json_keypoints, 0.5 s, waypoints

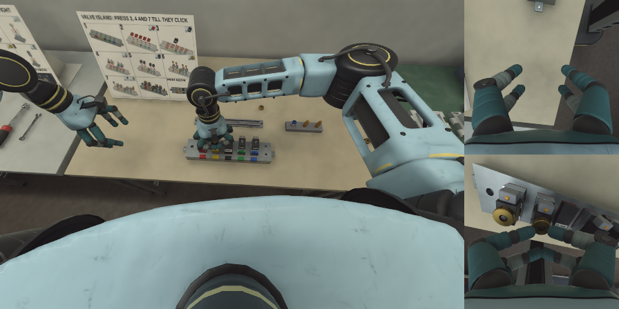R 354 28 93, -15 -3 -99, 16 -99 0, 14, tips 19 -15 108, 19 15 108, -19 6 109, -19 -6 109. L 387 322 166, 0 -22 -98, -100 2 0, 58, tips 19 37 131, 19 -37 131, -19 -36 131, -19 37 131. Base. Camera 110 -4 568, 39 -4 -92, -9 -100 0
{"right": {"points": [372.0, 31.5, 211.7, 351.0, 44.8, 93.0, 356.4, 11.2, 93.2], "thumb": [18.6, -15.1, 108.5], "index": [18.6, 15.1, 108.4], "middle": [-18.6, 5.8, 108.6], "ring": [-18.6, -6.1, 108.5]}, "left": {"points": [387.4, 347.5, 282.9, 348.5, 322.4, 165.5, 426.2, 320.7, 165.9], "thumb": [18.6, 37.1, 131.2], "index": [18.6, -36.8, 131.3], "middle": [-18.6, -36.3, 130.8], "ring": [-18.6, 36.8, 131.0]}, "base": [0.0, 0.0, 0.000]}

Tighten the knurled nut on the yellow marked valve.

{"right": {"points": [375.1, 34.5, 209.0, 372.9, 55.3, 90.4, 356.0, 44.5, 90.6], "thumb": [18.6, -11.2, 106.6], "index": [18.6, 9.1, 105.3], "middle": [-18.6, 1.6, 106.0], "ring": [-18.6, -1.9, 105.9]}, "left": {"points": [388.1, 348.4, 282.4, 348.8, 322.6, 165.3, 426.9, 320.9, 165.5], "thumb": [18.6, 36.7, 131.1], "index": [18.6, -36.6, 131.3], "middle": [-18.6, -36.2, 130.7], "ring": [-18.6, 37.1, 131.1]}, "base": [-0.2, 0.1, 0.000]}
